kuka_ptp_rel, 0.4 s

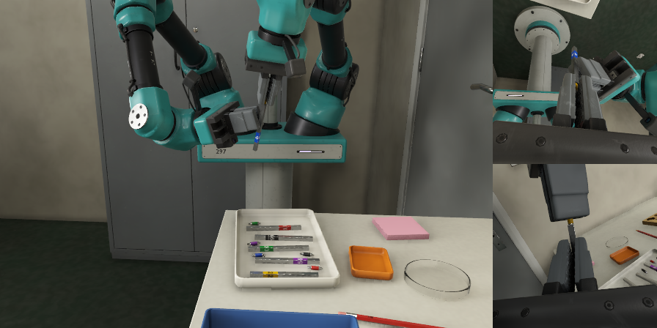R joints 6 50 95 107 73 35, 687 -68 195, 49 84 22, 87 -45 -20, 6. L joints -26 61 47 -1 92 -147, 709 -45 242, -30 -17 -94, 9 -99 14, 5. Camera 1480 -78 347, -96 0 -29, 0 100 0

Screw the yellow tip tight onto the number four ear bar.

R: GRIP(0.4)
L: PTP_REL {A1 0.00, A2 0.12, A3 -0.18, A4 -0.11, A5 0.25, A6 -6.58}
L: GRIP(12.1)
